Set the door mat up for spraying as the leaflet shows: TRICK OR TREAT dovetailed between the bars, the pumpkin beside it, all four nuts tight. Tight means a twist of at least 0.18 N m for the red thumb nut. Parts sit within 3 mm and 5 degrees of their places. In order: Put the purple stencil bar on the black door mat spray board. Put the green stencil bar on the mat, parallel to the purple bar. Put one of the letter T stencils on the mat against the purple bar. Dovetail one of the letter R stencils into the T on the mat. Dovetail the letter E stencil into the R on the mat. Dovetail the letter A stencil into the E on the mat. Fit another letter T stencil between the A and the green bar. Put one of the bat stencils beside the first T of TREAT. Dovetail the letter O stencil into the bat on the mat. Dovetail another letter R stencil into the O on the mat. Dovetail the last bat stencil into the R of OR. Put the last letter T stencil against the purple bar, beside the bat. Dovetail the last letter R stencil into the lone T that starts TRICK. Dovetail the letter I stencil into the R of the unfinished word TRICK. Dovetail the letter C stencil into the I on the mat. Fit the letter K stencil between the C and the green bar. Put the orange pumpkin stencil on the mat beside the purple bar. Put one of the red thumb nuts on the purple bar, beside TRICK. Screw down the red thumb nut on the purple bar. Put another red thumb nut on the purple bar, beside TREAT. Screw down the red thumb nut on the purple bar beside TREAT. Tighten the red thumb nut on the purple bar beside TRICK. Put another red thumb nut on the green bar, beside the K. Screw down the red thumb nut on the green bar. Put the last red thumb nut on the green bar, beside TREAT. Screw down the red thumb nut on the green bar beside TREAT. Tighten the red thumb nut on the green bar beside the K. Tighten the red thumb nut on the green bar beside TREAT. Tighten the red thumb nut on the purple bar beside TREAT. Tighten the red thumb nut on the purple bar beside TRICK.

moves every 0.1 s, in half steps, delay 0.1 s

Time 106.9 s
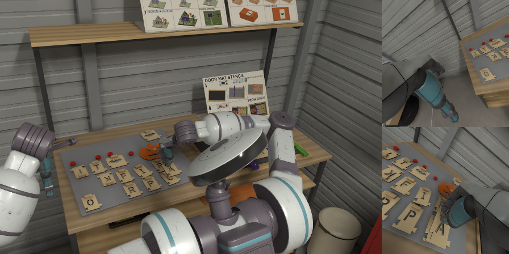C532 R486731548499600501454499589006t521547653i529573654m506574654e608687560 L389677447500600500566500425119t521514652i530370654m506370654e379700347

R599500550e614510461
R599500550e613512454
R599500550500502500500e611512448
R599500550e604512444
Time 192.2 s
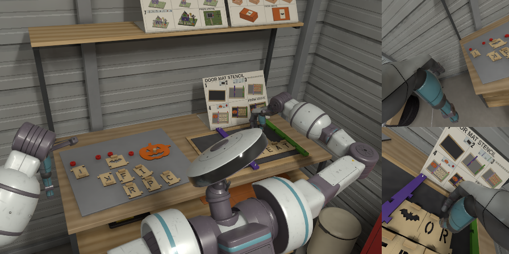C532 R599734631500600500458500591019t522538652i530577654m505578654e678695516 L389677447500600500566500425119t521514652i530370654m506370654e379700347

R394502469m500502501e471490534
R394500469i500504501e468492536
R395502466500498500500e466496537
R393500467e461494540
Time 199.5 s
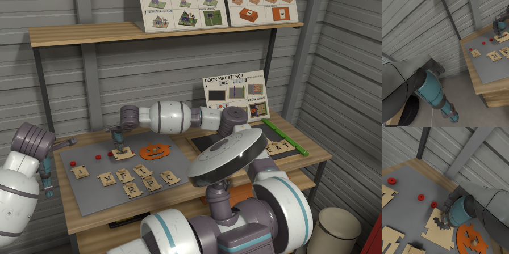C532 R428731575500600501454500589006t521550653i529576654m506576654e556683559 L389677446500600500566500425119t521514652i530370654m506370654e379700347

R602500536e600502514
R601500534e600504509
R601500534e599506505
R601502535e599506501
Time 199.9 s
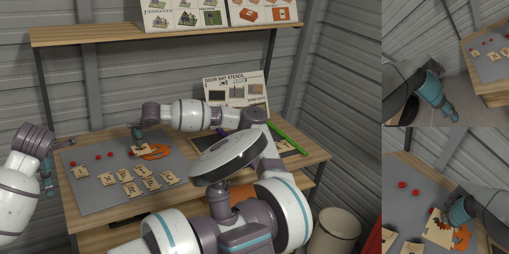C532 R450731583500600501455499589006t521550653i530576654m506576654e578683562 L389677447500600500566500425119t521514652i530370654m506370654e379700347

R601500535499502498500e596502495
R601500535e595502491
R601498535e598508487
R602500536m500491496e597506483
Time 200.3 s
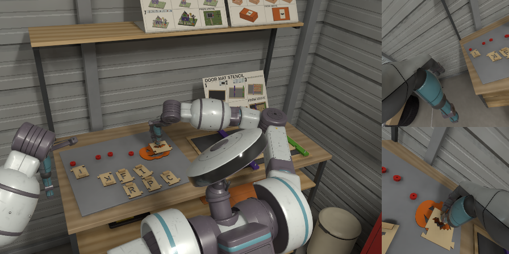C532 R472731590500600501455499589006t521550653i530576654m506576654e599684561 L389677447500600500566500425119t521514652i530370654m506370654e379700347

R602502536e591510480
R601500535e590508475
R600502533e588508472
R601500535500502500500e586508468
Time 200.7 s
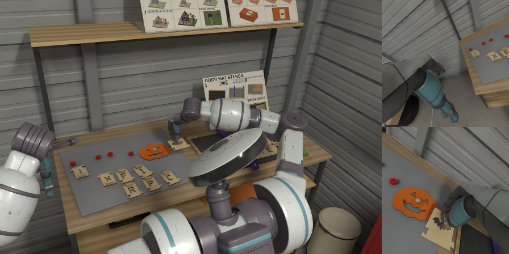C532 R494731597500600501455499589006t521550653i529576654m506576654e620686557 L389677447500600500566500425119t521514652i530370654m506370654e379700347

R599500536e584506465
R601500535
R601498535499502498500
R602500536
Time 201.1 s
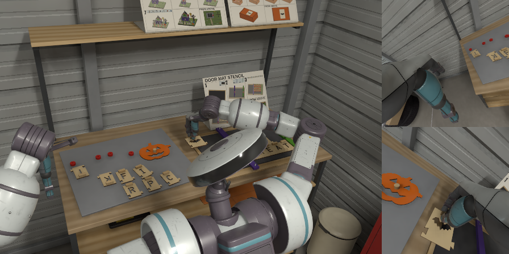C532 R516731605500600501456499590006t521550653i529576654m506576654e638688549 L389677447500600500566500425119t521514652i530370654m506370654e379700347

R599498536e568506458
R601500535e563502457
R601500535e563506457
R601500535e559506455
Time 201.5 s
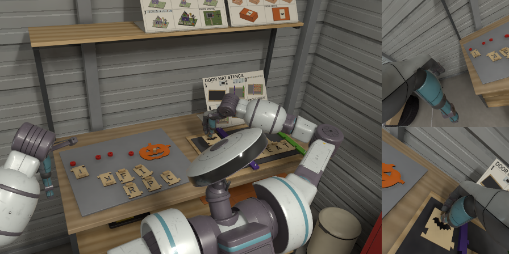C532 R538731612501600501457500590006t521550653i529576654m506576654e653690540 L389677447500600500566500425119t521514652i530370654m506370654e379700347

R601502535500502500500
R600494537500502500500
R601504535
R599500536
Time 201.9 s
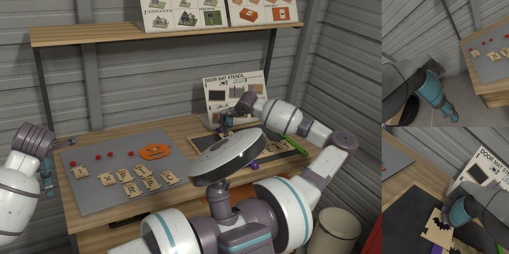C532 R560731620500600501457499590006t521550653i529576654m506576654e665692531 L389677447500600500566500425119t521514652i530370654m506370654e379700347

R599500536500502500500
R601500535
R602500533e531500467
R601500535e526498470
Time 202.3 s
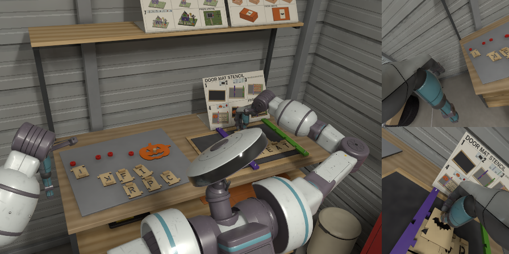C532 R585731628500600500458500591006t521550653i529576654m506576654e674693521 L389677447500600500566500425119t521514652i530370654m506370654e379700347

R599498536e522500475
R601500535
R599500536502502499500
R599502536
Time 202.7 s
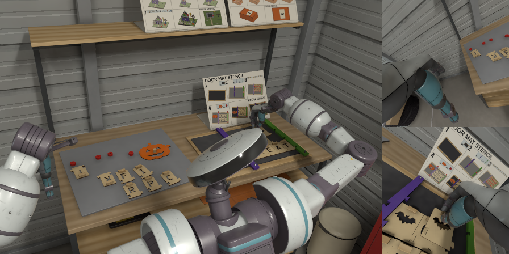C532 R604731635500600500458500591006t521550653i529576654m506576654e677694517 L389677447500600500566500425119t521514652i530370654m506370654e379700347

R586516529t502522491
R568530524
R542536514
R516534507
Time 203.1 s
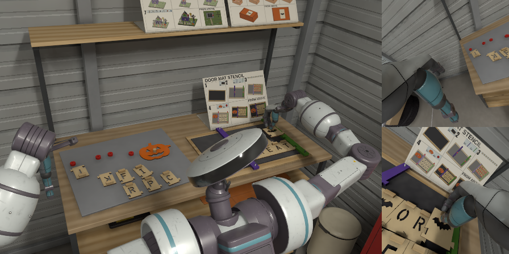C532 R623734641500600501459499591006t521550653i529576654m506576654e679695515 L389677447500600500566500425119t521514652i530370654m506370654e379700347

R503520501
R499506498
hold
hold
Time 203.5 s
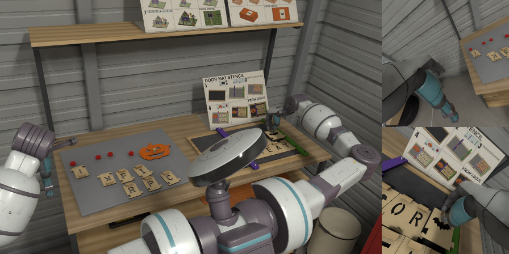C532 R625739642501600501459499591006t521550653i529576654m506576654e680696514 L389677447500600500566500425119t521514652i530370654m506370654e379700347

R500502500498500501500
R501504497498498501500
R502504492498496501500
R504504491499494503500
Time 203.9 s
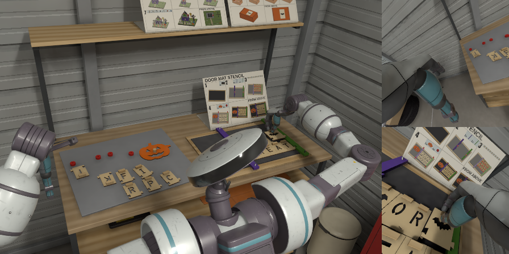C532 R625739641500600501458500591006t521550653i529576654m506576654e680696514 L389677447500600500566500425119t521514652i530370654m506370654e379700347

R501504495
R501506497498498501500
R500508500
R500510500
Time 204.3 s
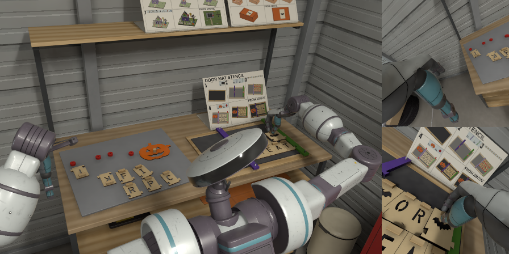C532 R625740640499600500456500590006t521550653i529576654m506576654e681696513 L389677447500600500566500425119t521514652i530370654m506370654e379700347

R500508500
R500504500
hold
hold
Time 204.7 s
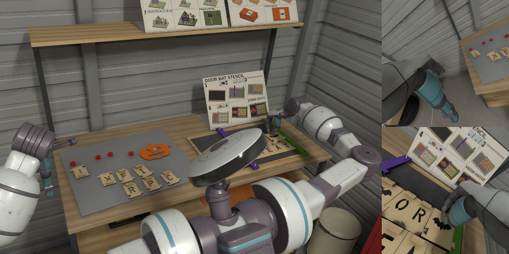C532 R625741640499600500456500590006t521550653i529576654m506576654e680696513 L389677447500600500566500425119t521514652i530370654m506370654e379700347

hold
hold
R500502500
hold
R500504500
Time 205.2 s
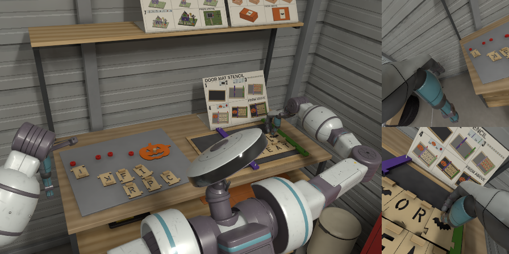C532 R625742640499600500456500590006t521550653i529576654m506576654e680696513 L389677447500600500566500425119t521514652i530370654m506370654e379700347

R500506500t502521492
R500508500
R500506500
R500504500
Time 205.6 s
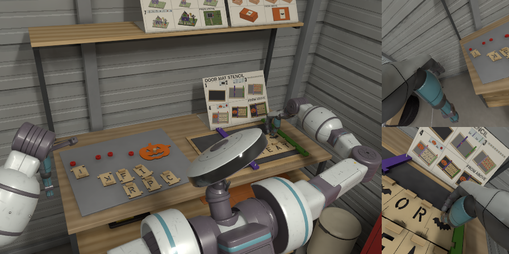C532 R625743640499600500456500590006t521549653i529576654m506576654e681696513 L389677447500600500566500425119t521514652i530370654m506370654e379700347

R500504500
hold
R500500500
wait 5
Rt501517493i500488496m500493497
Rt500507498i500495499m500497499
Rt500499500i500501500m500501500
hold
Ri500501500m500501500
Rt500499500i500501500m500501500
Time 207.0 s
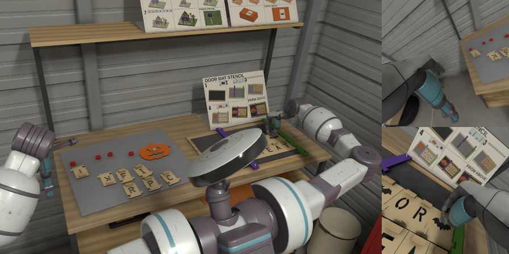C532 R625743640499600500456500590010t521547653i530578654m505578654e681696513 L389677447500600500566500425119t521514652i530370654m506370654e379700347

Rt500498500i500502500m500503500
Rt500496500i500504500m500504500
Ri500503500m500502500
Rt500497500i500501500
Rt500498500i500498500m500498500
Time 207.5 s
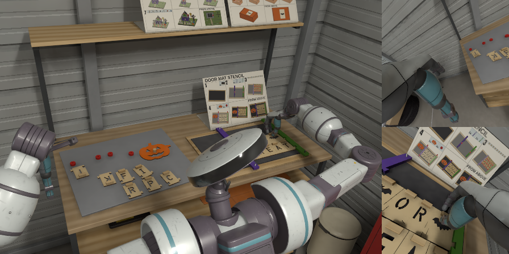C532 R625743640499600500456500590017t521544653i530581654m505581654e681696513 L389677447500600500566500425119t521514652i530370654m506370654e379700347

R500500500i500497500m500497500
R500498500i500497500m500497500
R500496500i500497500
R500492500t500498500
R499482498t500494500i500501500m500501500
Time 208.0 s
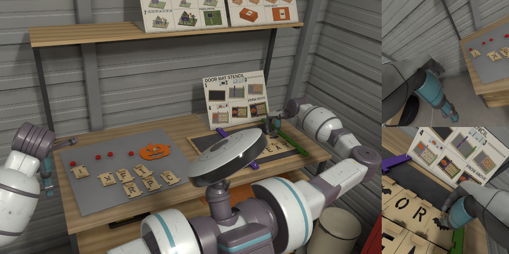C532 R625743640499600500456500590015t521543653i530578654m505578654e681696513 L389677447500600500566500425119t521514652i530370654m506370654e379700347

R495470496m500502500
R474460488500498500500
R447458478t501498500
R422472468
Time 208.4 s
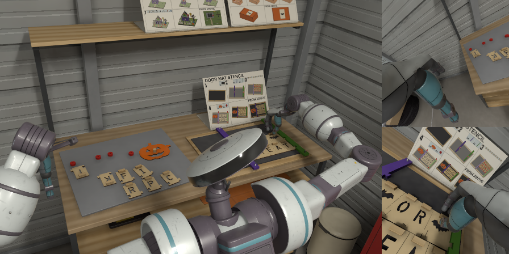C532 R623737639499600500455500589021t521537653i530579654m505579654e680696513 L389677447500600500566500425119t521514652i530370654m506370654e379700347

R408490460
R401500457
R398502457500498500500
R398502457
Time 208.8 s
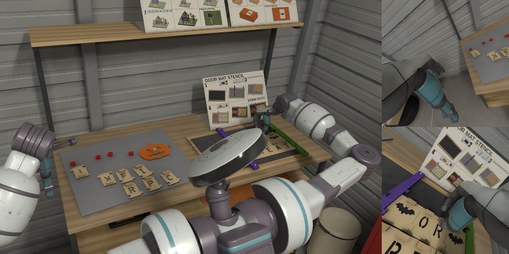C532 R604733631499600500455500589022t521537653i530579654m505580654e679696515 L389677447500600500566500425119t521514652i530370654m506370654e379700347

R400500456e482492525
R401500457
R399498458
R398502457
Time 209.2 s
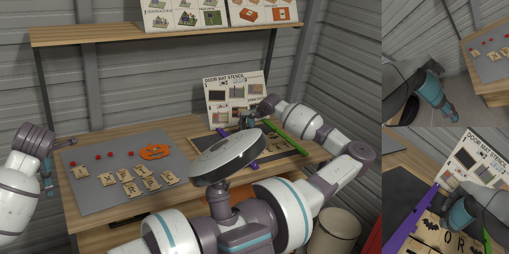C532 R582733622499600500454499589022t521537653i530579654m505580654e676695519 L389677447500600500566500425119t521514652i530370654m506370654e379700347

R400502456499498498500
R398500457e463492539
R398498457e458490542
R401498457e454494544
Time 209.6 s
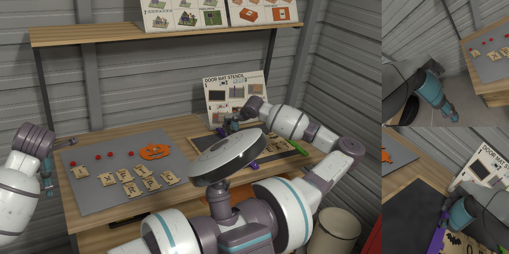C532 R560734612500600500454500589022t521537653i530579654m505580654e668694528 L389677447500600500566500425119t521514652i530370654m506370654e379700347

R401502457500498500500e450498545
R400498458e445496545
R398498457e438492548
R400504456e433496548
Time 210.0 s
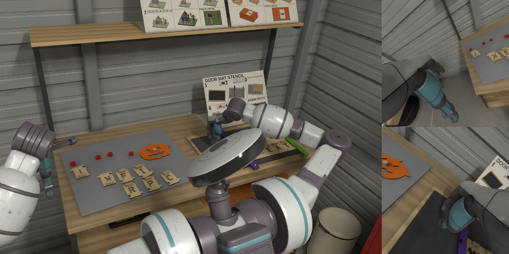C532 R538733603500600500453500588022t521537653i530579654m505580654e657693538 L389677447500600500566500425119t521514652i530370654m506370654e379700347

R399500458e428490547
R398500457498498501500
R398500457
R400502456500498500500e417494541
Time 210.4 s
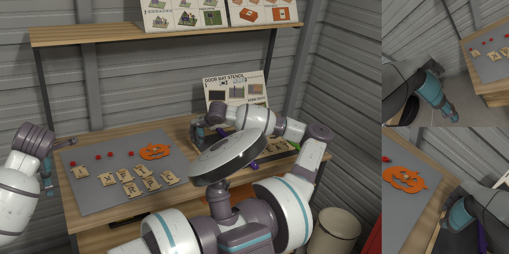C532 R516733594500600500452500588022t521537653i530579654m505580654e641691548 L389677447500600500566500425119t521514652i530370654m506370654e379700347

R398500457e409490539
R398498457e407492536
R398500457e407490531
R401500457
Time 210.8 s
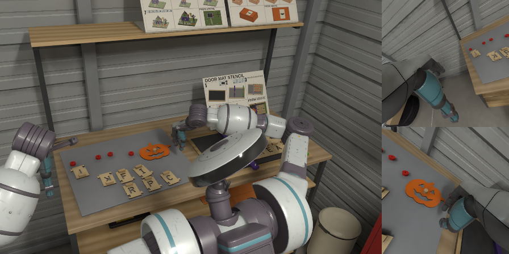C532 R494734584500600500452500588022t521537653i530579654m505580654e622690556 L389677447500600500566500425119t521514652i530370654m506370654e379700347

R401500457
R400500456500498500500e401494518
R398500457e398488513
R398498457e398492509
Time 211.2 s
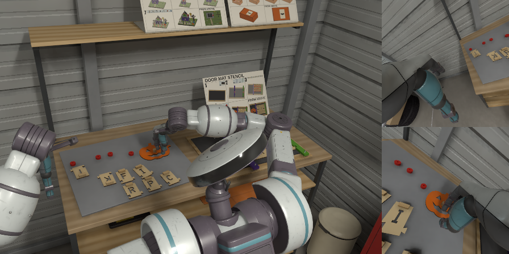C532 R472734575500600499451501587022t521537653i530579654m505580654e600689562 L389677447500600500566500425119t521514652i530370654m506370654e379700347

R398500457e394494504
R400500456501498502500e398496499
R401500457e398498494
R401500457e397494488
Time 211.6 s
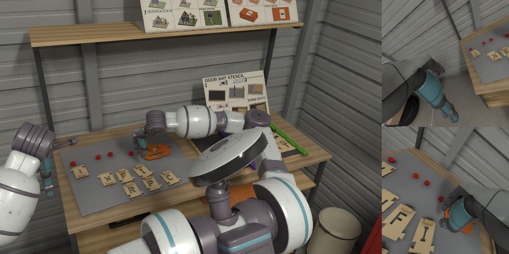C532 R450734566500600499451501587022t521537653i530579654m505580654e577687562 L389677447500600500566500425119t521514652i530370654m506370654e379700347

R398500457e394498483
R398498457e395496478
R400504456e400500474
R401500457503498501500e401498469
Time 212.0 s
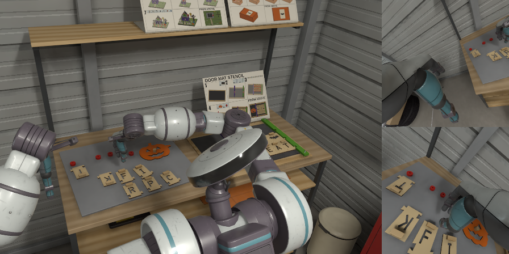C532 R428734556500600499450501587022t521537653i530579654m505580654e554686559 L389677447500600500566500425119t521514652i530370654m506370654e379700347

R400502456e403496463
R398498457501498502500e401494457
R400500456e406498454
R407506459e412504453
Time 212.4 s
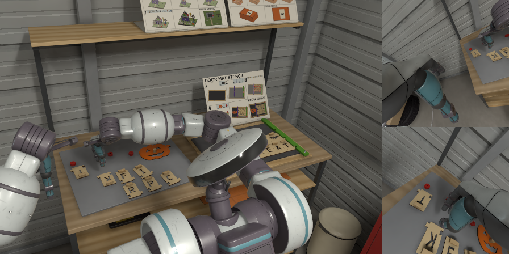C532 R406733547501600500449501586022t521537653i530579654m505580654e532685551 L389677447500600500566500425119t521514652i530370654m506370654e379700347

R414512463e422508454
R443520476
R475528490
R496520500
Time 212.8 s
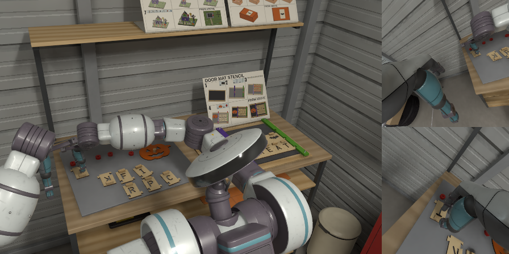C532 R388736539501600500449501586022t522537653i530579654m505580654e515686541 L389677447500600500566500425119t521514652i530370654m506370654e379700347

hold
hold
hold
R500510500
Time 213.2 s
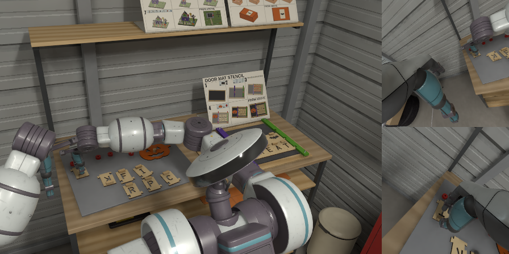C532 R388738539500600500449500586022t522537653i530579654m505580654e515688541 L389677447500600500566500425119t521514652i530370654m506370654e379700347

R500518500
R501526502
R501528502
R500526500
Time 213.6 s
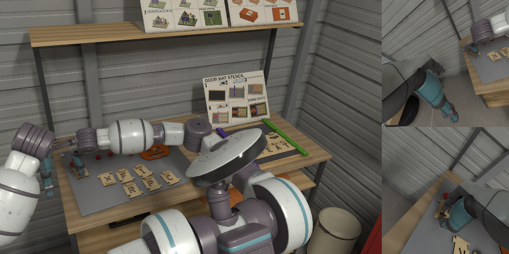C532 R388742539500600500449500586022t522537653i530579654m505580654e515690541 L389677447500600500566500425119t521514652i530370654m506370654e379700347

R499520498
hold
hold
R500506500t500501500i500499500m500499500
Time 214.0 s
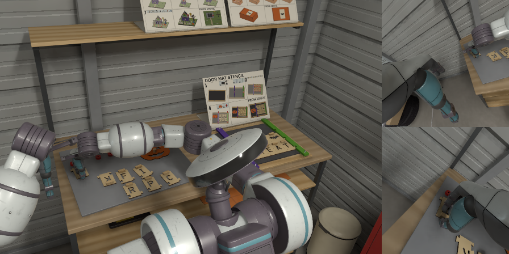C532 R388746539500600500449500586022t522537653i530579654m505580654e515692541 L389677447500600500566500425119t521514652i530370654m506370654e379700347

Rt500504500i500496500m500496500
hold
Rt500504500i500496500m500495500
Rt500503500i500495500m500495500
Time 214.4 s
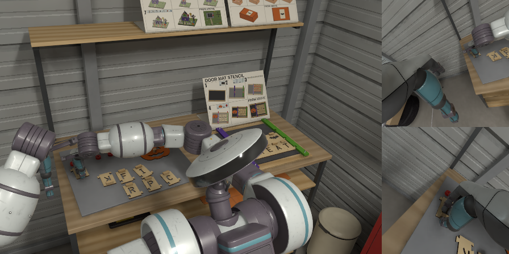C532 R388745540499600501449499586016t522540653i530577655m505576654e515693541 L389677447500600500566500425119t521514652i530370654m506370654e379700347

Rt500503500i500495500m500495500
Rt500503500i500495500m500495500
Rt500499500i500494500m500498500
Ri500494500m500501500
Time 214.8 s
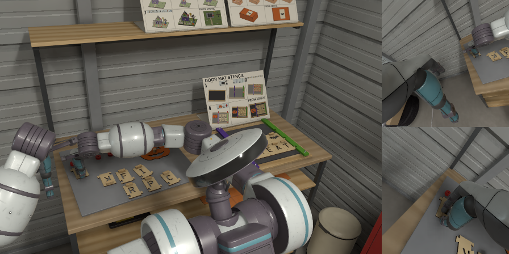C532 R388745540499600501449499586010t522542653i530573655m505572655e515693541 L389677447500600500566500425119t521514652i530370654m506370654e379700347

Ri500493500
Rt500511497i500494497m501496498
Rt502521494i500489495m501492497
R501504497t503528490i499485492m501490496
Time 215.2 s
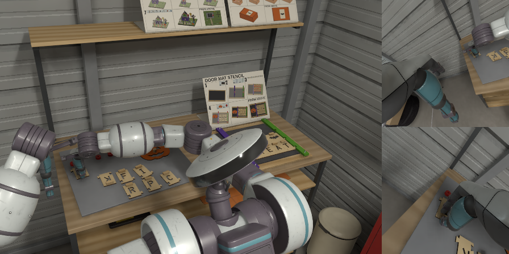C532 R388745540499600500449499586008t522541653i530569655m506570654e515692542 L389677447500600500566500425119t521514652i530370654m506370654e379700347

R499490498m500492497e499486498
R500472500e502476499
R511446503i500483493e507470503
R523434507499498498500t502524491e523466511
